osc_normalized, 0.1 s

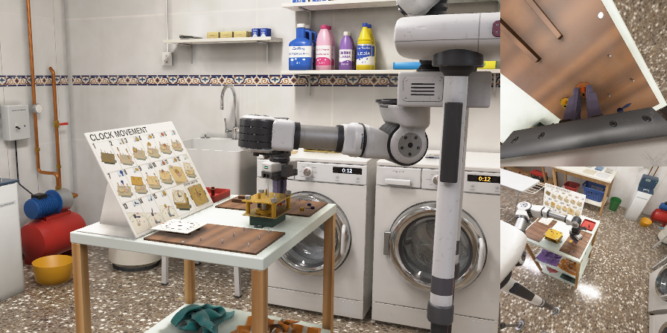R 631 -199 20, 0 0 -100, -48 -88 0, 11. Base. Camera 53 1456 403, 37 -91 -16, -93 -38 0

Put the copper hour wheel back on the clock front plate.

[-0.004, 0.026, 0.047, 0.000, 0.000, 0.038, 1.00, 0.000, 0.000, 0.000]
